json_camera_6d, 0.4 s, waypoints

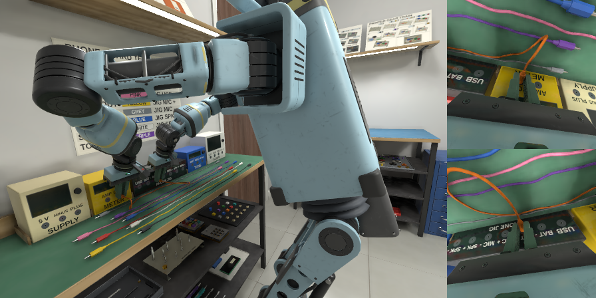R -274 123 883, -30 85 43, -54 22 -81, 10. L -367 161 748, -29 85 43, -55 22 -81, 10. Base. Camera 1143, -6 -97 -22
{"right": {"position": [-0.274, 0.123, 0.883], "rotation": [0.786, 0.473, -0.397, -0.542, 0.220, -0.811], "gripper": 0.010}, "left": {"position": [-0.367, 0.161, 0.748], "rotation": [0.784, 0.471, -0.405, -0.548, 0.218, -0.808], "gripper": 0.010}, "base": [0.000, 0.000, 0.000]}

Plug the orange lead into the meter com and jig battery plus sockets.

{"right": {"position": [-0.282, 0.123, 0.889], "rotation": [0.776, 0.495, -0.392, -0.547, 0.219, -0.808], "gripper": 0.000}, "left": {"position": [-0.375, 0.162, 0.752], "rotation": [0.774, 0.489, -0.402, -0.554, 0.216, -0.804], "gripper": 0.000}, "base": [0.000, 0.000, 0.000]}
